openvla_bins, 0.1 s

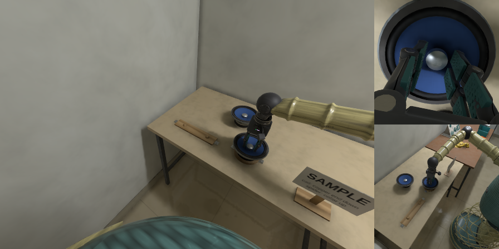R 307 91 728, 1 72 69, -85 -36 39, 38. Base. Camera 652, 0 -73 -68

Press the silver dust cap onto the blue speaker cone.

127 119 117 128 128 128 125 128 128 128
